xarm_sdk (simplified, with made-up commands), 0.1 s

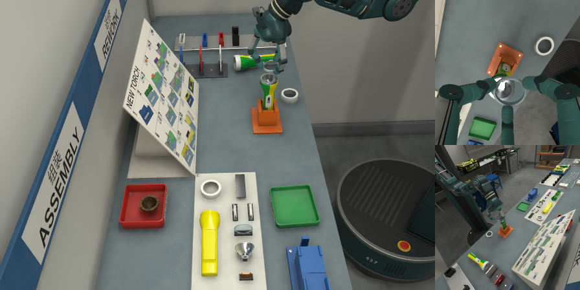R 454 396 205, 0 0 -100, -84 -54 0, 45, tips 0 -27 153, 29 16 152, -28 16 152. Base. Camera -25 1256 878, 44 -55 -72, -80 -60 -3
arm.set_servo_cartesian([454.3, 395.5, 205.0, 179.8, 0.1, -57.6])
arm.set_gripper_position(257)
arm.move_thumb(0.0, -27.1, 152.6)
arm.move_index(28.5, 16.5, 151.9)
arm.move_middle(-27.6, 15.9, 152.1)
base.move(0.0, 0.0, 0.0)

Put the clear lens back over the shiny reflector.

arm.set_servo_cartesian([447.9, 411.7, 204.5, 180.3, -0.1, -56.0])
arm.set_gripper_position(174)
arm.move_thumb(0.0, -22.9, 150.6)
arm.move_index(22.9, 13.7, 150.5)
arm.move_middle(-22.5, 13.5, 150.7)
